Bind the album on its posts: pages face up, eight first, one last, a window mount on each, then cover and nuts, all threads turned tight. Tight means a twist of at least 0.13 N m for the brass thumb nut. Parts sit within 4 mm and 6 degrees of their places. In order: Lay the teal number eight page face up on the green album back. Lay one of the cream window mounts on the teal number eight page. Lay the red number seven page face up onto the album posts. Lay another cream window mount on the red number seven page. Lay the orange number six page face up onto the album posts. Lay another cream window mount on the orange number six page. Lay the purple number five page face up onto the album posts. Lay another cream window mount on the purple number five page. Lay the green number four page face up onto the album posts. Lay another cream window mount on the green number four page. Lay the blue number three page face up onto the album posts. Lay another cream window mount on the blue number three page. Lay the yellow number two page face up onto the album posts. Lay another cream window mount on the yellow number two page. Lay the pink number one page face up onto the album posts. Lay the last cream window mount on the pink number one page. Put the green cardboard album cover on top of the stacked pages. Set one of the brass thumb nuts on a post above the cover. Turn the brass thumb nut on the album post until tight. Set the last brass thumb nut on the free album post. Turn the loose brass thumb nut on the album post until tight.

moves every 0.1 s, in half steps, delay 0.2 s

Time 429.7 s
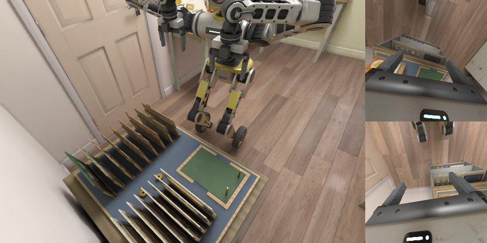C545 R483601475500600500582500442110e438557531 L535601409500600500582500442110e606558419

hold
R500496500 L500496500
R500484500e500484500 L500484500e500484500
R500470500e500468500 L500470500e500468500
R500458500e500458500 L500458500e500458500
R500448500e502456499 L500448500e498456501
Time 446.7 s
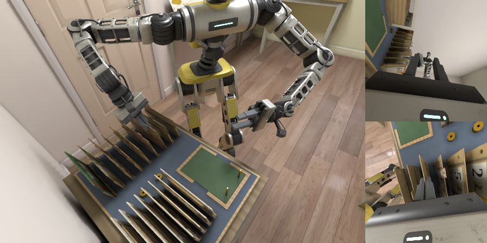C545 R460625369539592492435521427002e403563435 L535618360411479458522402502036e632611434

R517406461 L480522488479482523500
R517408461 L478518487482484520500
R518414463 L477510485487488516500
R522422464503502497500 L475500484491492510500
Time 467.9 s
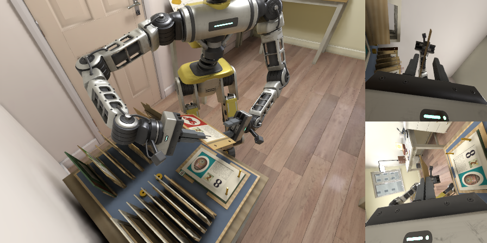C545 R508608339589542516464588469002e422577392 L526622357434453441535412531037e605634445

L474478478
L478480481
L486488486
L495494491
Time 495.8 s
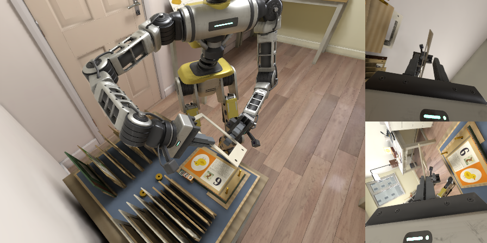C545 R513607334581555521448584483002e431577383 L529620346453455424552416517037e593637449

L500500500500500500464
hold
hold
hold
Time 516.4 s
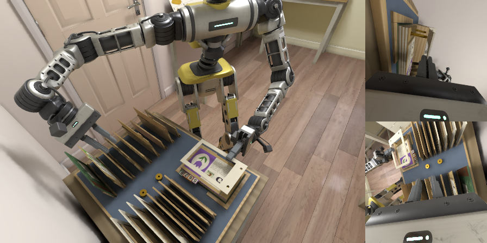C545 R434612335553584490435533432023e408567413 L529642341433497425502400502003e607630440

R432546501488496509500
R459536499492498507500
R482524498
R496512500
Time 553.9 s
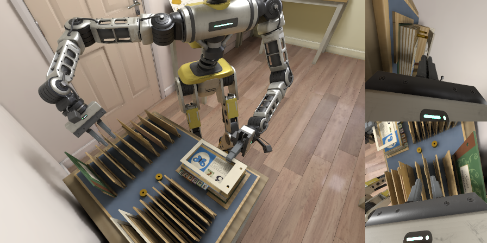C545 R433624351547586483435521427023e404561431 L529643341434498425501400502003e606631440

R523540493502500499500 L500514500502500499500
R517528494 L500510500
R509518495 L500506500502500499500
R504508499
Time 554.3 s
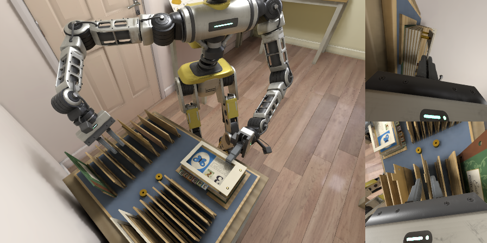C545 R437632349548586483435522427023e404563427 L529646341434499425501400501003e606631440

hold
hold
R498500501500500500476
hold
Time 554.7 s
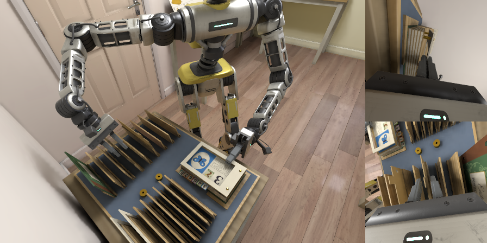C545 R438633349548586483435522427023e404563426 L529646341434500425501400500003e606631440

hold
hold
hold
hold
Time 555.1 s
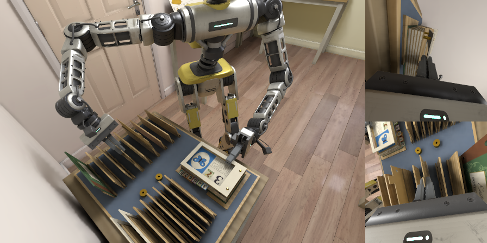C545 R438633349548586483435522427002e404563426 L529646341434500425501400500003e606631440

R502492495 L500500500499500498510
R505478490 L500500500499500498508
R509458484 L500500500503500497500
R510440477 L500502500505500496500
R514424469 L500502500507500495500
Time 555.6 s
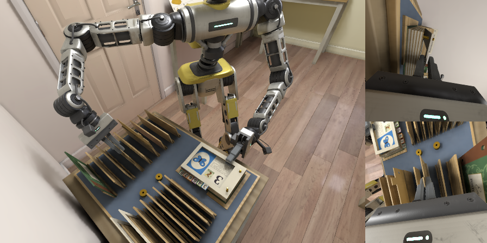C545 R439629347548586483435522427002e404563426 L529646341434501425499400499011e607631440

R516414464 L500502500507500495500
R517408461 L500500500
R517408461
R519414465 L503500507
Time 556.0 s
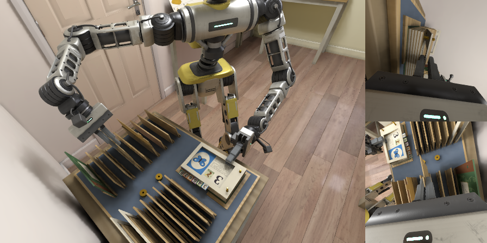C545 R442610340548586483435522427002e406565420 L529646341434506425496400495011e608630439

R525422469501500497500 L505500519
R538442477506502493500e518504452 L508494533
R553466486512502487500e518500459 L509484541
R568494498519504482500e514502471 L512462536e510500522
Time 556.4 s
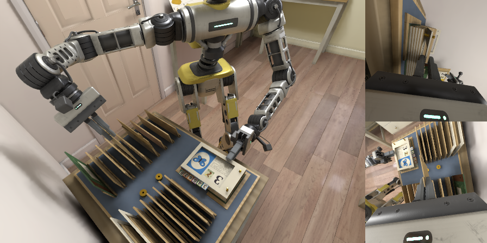C545 R448594333549586485436525428002e409567410 L530646345434506425496400495011e610631442

R578514507522504479500 L510446526497502503526e532498516
R585524510523504476500e509510479 L503444518491504510500
R588526511524504474500 L495452515484506515500
R586524512524504474500 L488460513480506521500
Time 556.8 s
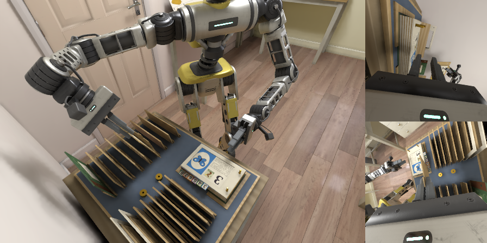C545 R464596334562579496439545435002e412568404 L532636351433502426499400498037e615630447

R586528512525504475500 L485468512477506524500
R587526509525506475500 L483470513475508525500
R587524509525506475500 L483470513475508525500
R585524510525504475500 L485472512475508525500
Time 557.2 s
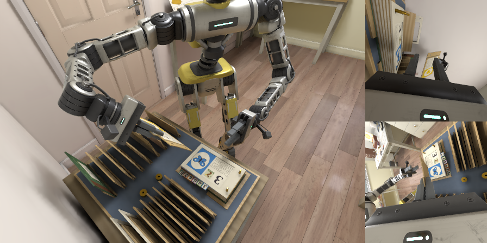C545 R483601336576565507447567448002e415572399 L529628354431479431516402515037e610633449

R583524511525504475500 L486476514477506524500
R574522508521504477500 L489480511481506518500
R562518506516504481500 L494486507487504511500
R545512504512504487500 L499492503494502507500
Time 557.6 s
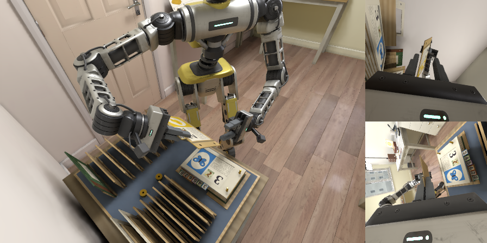C545 R501606339586548515460584463002e420578394 L526623357433456440532410529037e604635448

R527506503508502493500
R511502502
hold
hold
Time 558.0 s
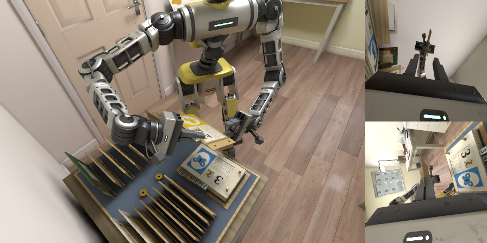C545 R508608339589541517465588469002e422581392 L526622357434453442535412531037e603635447

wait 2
L494496496
L488490490
L478484483
L474480478
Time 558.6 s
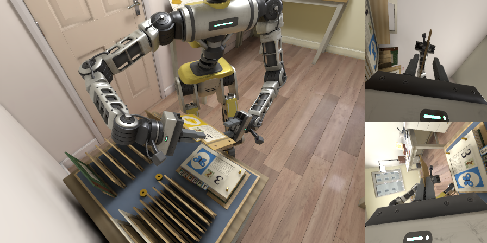C545 R508608339589542517465588469002e422581392 L525621356434453442535412531037e602635446

L478482481
L486488486
L493494494
hold
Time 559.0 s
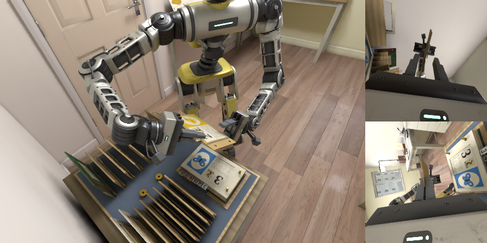C545 R508608339589542517465588469002e422581392 L520618352434453442535412531037e598634442

hold
L500500500500500500464
hold
hold
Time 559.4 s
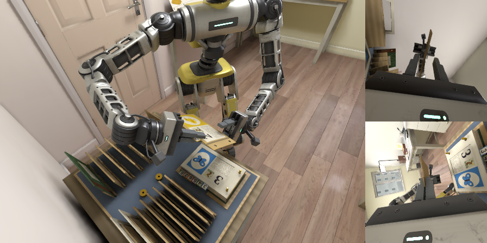C545 R508608339589542517465588469002e422581392 L520617352434453442535412531015e598634442

hold
R500500500500500500513
hold
hold
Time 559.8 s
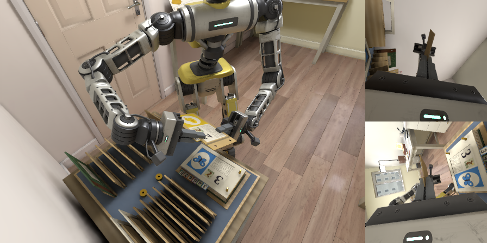C545 R508608339589542517465588469014e422581392 L520617352434453442535412531002e598634442

hold
R498498501
R489494498
R477488496
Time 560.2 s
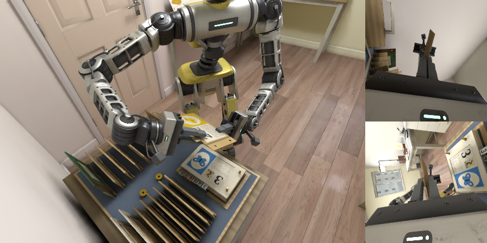C545 R508608339589542517465588469015e422581392 L520617352434453442535412531002e598634442

R458480491 L501506497503498497500
R440474484498500501500 L504514494504498494500
R434478478491500504500 L510526488509496490500
R435484471484502508500 L512538482516494485500
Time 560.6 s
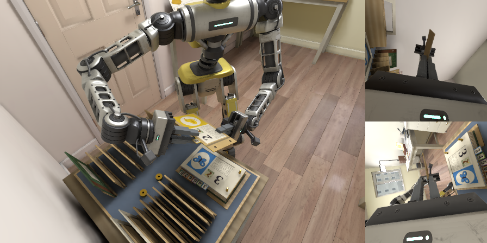C545 R499604337589542516464588468015e420579394 L520619351433455440533411530002e599634442

R441490463476504511500e491478505 L517548478521494481500
R443496458472504515500e494480502 L519556476522494479500
R446500454470504516500 L520560473523492476500
R446500454468504517500 L520560473523492476500
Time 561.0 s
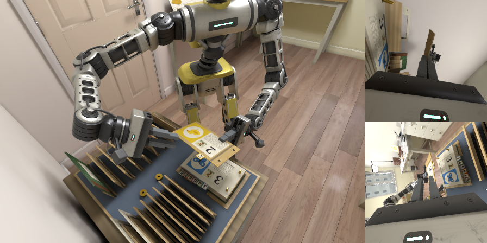C545 R484601328585552505456576453015e419575395 L524630346431476431517403516002e603633442

R446498454468504517500 L519552476522492479500
R446498454470504516500 L516544481519494482500
R446502454470504516500 L510530488512496487500
R443510453470504516500 L507520491508498493500
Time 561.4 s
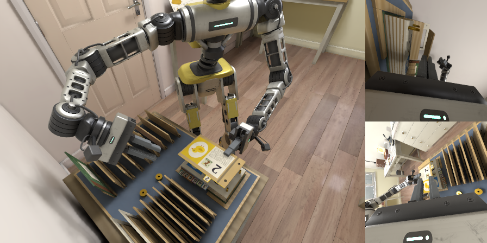C545 R474601320579561491447560440015e418573395 L527640342433495426504400503002e606631440

R439528453471504513500 L503510497503498497500
R437546454473504513500
R435560454475504512500
R435566454476504511500
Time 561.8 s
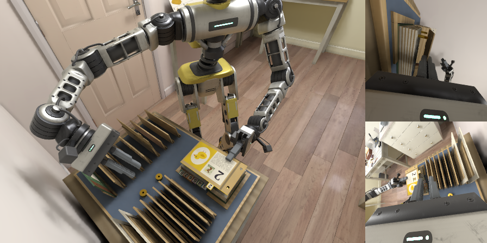C545 R461607309572565475440540431015e419574395 L529643340434500425500400500002e607630439

R444568455481502512500
R454562460483502511500
R474544471488502507500
R492526484
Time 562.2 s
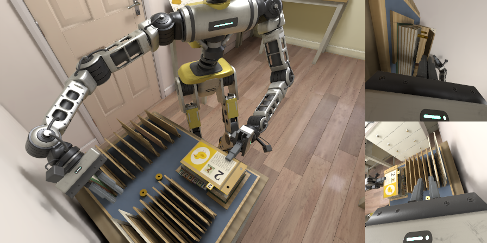C545 R449621300566566464436524427015e423579391 L528643340434500425500400500002e607630439

R500512494498502501500
R501504497
hold
hold
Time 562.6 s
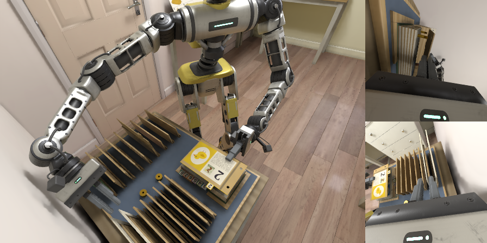C545 R447624298565565461435521427015e425581390 L528642341434500425500400500002e607630439

hold
R506504498 L500502500
R509508495 L500504500
R517518489 L500508500
R522524485 L500512500
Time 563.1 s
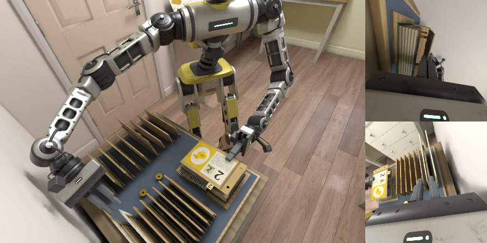C545 R449626297565565461435521427015e425581389 L528643341434500425500400500002e607631439

R527526485 L500514500
R523524487 L500512500
R517518489 L498508501499502503500
R510510492 L498504501
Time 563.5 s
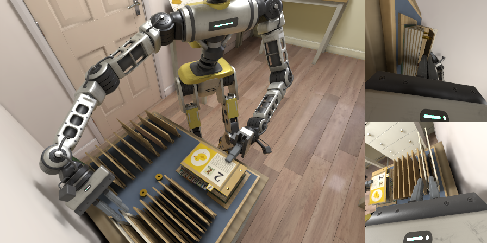C545 R454630294565565462435522427015e430584386 L528646341434500425500400500002e606631440

L500502500500500500500
R502500499
hold
R500500500500500500485
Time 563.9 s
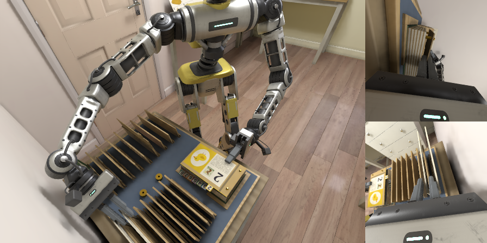C545 R455632293565565461435521427015e431584385 L528646341434499425501400501002e605631439

hold
hold
hold
hold
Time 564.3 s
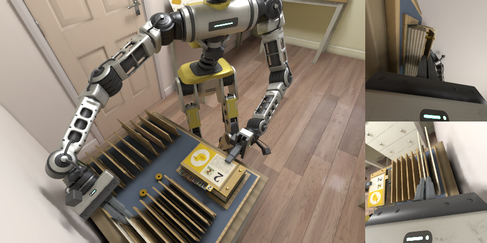C545 R455632293565565461435521427002e431584385 L528646341434499425501400501002e605631439

hold
R500490500498500501500 L500500500500500500510
R500474500497500503500 L500500500500500500509
R498450501494500507500 L500500500503500497500
R501432502490500508500 L501502502507500495500
R504418505490500508500 L501500502507500495500
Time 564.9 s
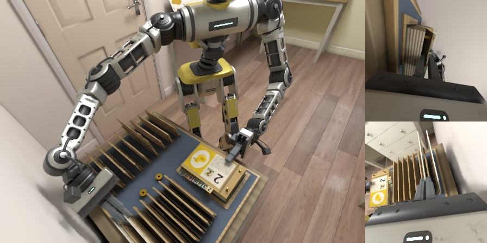C545 R455626293563566460435518426002e428582387 L528646341434500425500400500011e606631439

R509414507494500507500 L500498500506500493500
R522430517503502503500
R537452529512502498500 L501498502
R552474540522504491500 L504500509
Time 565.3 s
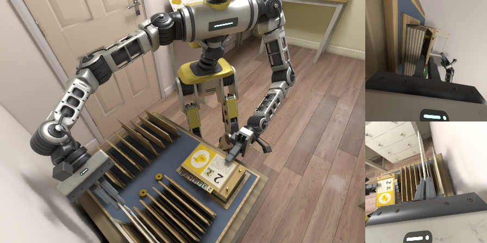C545 R457609295560568457433512426003e422575391 L528646341434506425496400496011e608629438

R561490547530506488500 L506500517
R564496550533506485500e494490507 L510496531
R565496552533506485500 L513488540
R565496552535506484500 L514468537
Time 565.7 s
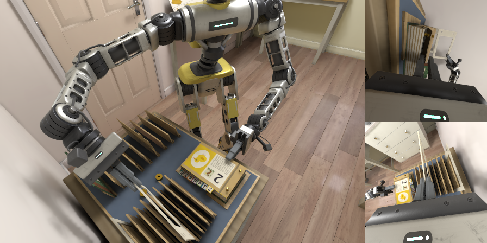C545 R472605306565570470432535435003e420573393 L530645346434506425496400496011e610630442

R565496552535506484500 L515450527499500503526
R565496552533506485500 L515446511497498510500
R565494552533506485500 L513454501496496519500
R564494550535506484500 L511466496493496526500
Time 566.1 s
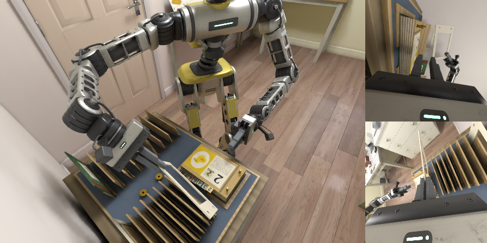C545 R486604318571569484434556450002e420573393 L533635350434502425501400497037e615630447

R564494550535506484500 L512476491491496531500
R564494550533506485500 L513482489491496533500
R564494550531506486500 L513482489491494533500
R558494546529504487500 L513482491491494533500
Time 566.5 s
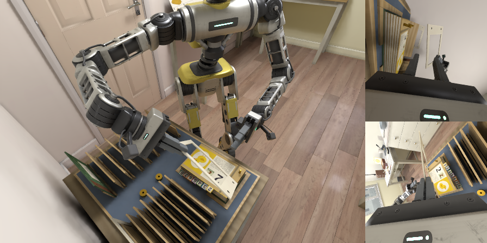C545 R498603327577564496439572467002e421574393 L536630349438485423521402502037e610634451

R549494539525504488500 L513482491491494533500
R535494525518504491500 L515482490491494531500
R521498515511502496500 L513484491490494530500
R509500507506500498500 L510488494494496524500
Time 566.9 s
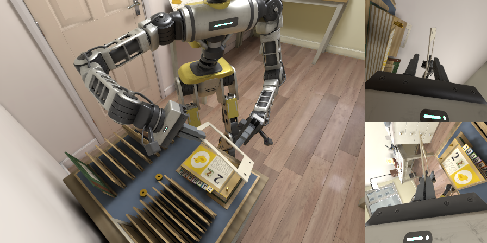C545 R509602336582557505445582483002e422575392 L539626347447465422544411510037e602637452

L507492495496498517500
hold
hold
hold
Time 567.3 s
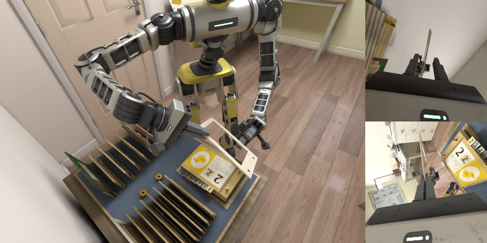C545 R510602337583556506445582486002e422575391 L540625346454456423555418514037e597637452

L498496494
L493490488
L487484477
L485482472500498500500
L487484477
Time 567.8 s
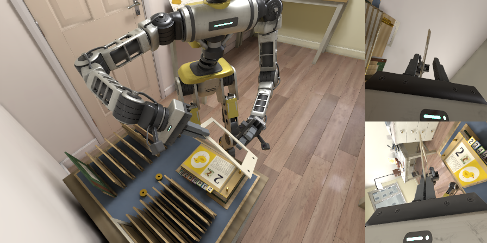C545 R510602337583556506445582485002e422575391 L539623343454456423554417514037e596637449

L490490485
L495494493
hold
L500500500
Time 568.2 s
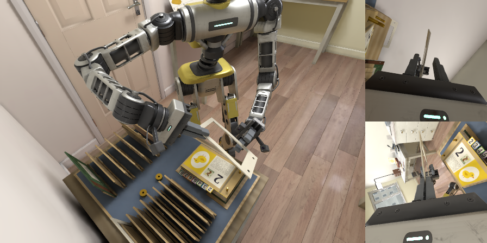C545 R510602337583556506445582485002e422575391 L537620339454456423554417515037e593636446

L500500500500500500464
hold
hold
hold
hold
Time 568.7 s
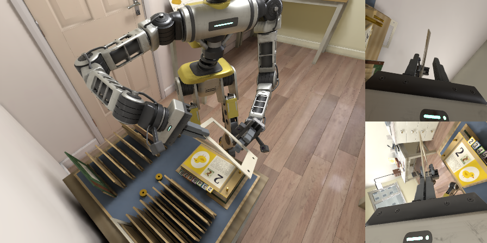C545 R510602337583556506445582485002e422575391 L537620339454456423554417515037e593636446

hold
R500500500500500500521
hold
hold
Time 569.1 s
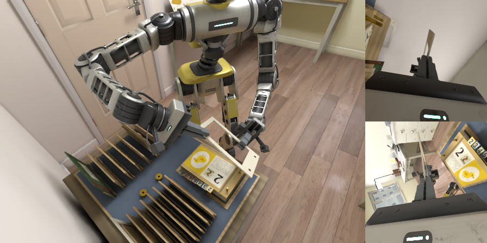C545 R510602337583556506445582485014e422575391 L537620339454456423554417515003e593636446

hold
R500498500
R491492499
R477484500 L500502500502500499500
R456478502496500501500 L498506501502500495500
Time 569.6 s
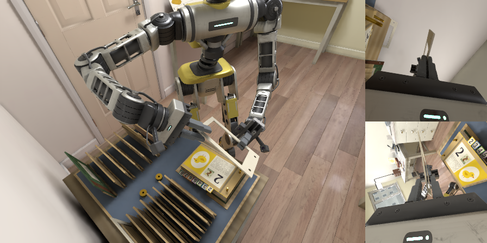C545 R509601337583556506445582485023e422575392 L537620339454456423554417515003e593636446

R441476508493496505500 L494514502503502490500
R434486519487492511500 L490524502502504482500
R432498528480488516500 L487534501503504475500
R430508535475486518500 L484542504506504470500
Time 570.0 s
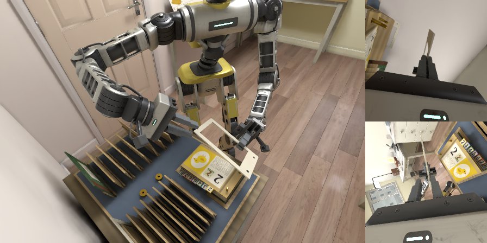C545 R498597338580560505442579480023e417572397 L536623339450461423548413513003e595636446

R429512538476484520500 L482548505508506465500
R430514540476484520500 L482548505507506463500
R432514539474484521500 L484550504505506464500
R432514539474484521500 L484546504507506467500
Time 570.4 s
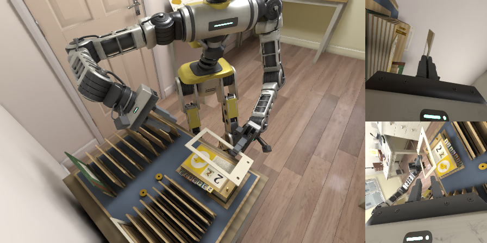C545 R482599346570571501436565459023e410568409 L532633340440478423526404507003e601634444

R429516538476486520500 L489540504506504472500
R427524539477486519500e477482575 L493528503505502479500
R424536542477486518500e483484579 L494518502501502487500
R420546544479488517500 L496508501500502494500
